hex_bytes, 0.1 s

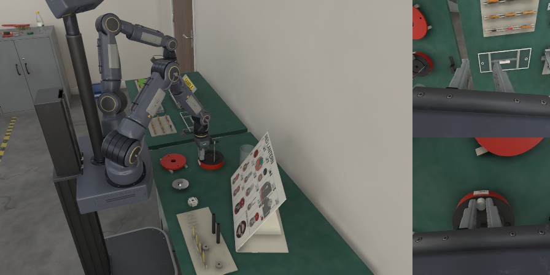R -34 931 1305, -1 100 0, -32 0 95, 16. L -189 675 1604, 0 100 0, -12 0 99, 40. Base. Camera 983, -1 53 85, 100 1 0

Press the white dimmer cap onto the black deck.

800800800800800800B85800800800800800800A2F800800800
